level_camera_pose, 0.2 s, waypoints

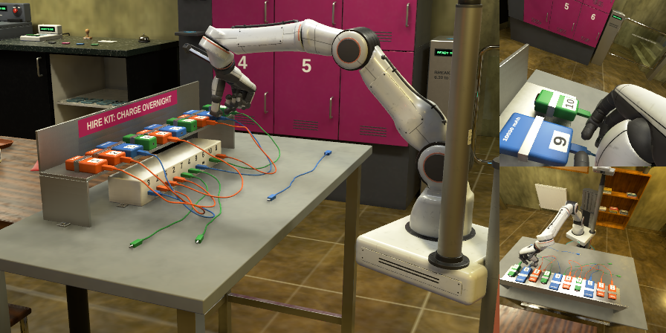R -85 443 2106, -21 97 15, 57 0 82, 8, tips 23 46 154, 25 89 157, 9 61 100, -14 58 87, -30 56 79. Base. Camera 1401, 0 28 96, 100 0 0
R479611776479597515557500582008t500500500i500500500m500500500r500500500l500500500 B500500500

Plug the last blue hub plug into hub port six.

R488606775485598513564499577009t501499500m500500503r500500503l501500505
